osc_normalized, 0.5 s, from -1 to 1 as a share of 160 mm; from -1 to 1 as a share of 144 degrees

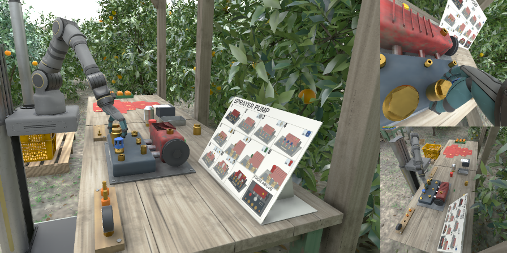R 336 -370 111, -8 10 -99, 61 -78 -13, 53, tips 12 7 104, 20 72 105, 5 72 105. Base. Camera 265 -1363 412, 35 90 -27, 94 -35 3

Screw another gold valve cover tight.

[0.000, -0.001, 0.007, -0.003, -0.003, 0.403, -0.32, 0.000, 0.000, 0.000, 0.000, 0.000, 0.000, 0.000, 0.000, 0.000, 0.000, 0.000, 0.000]
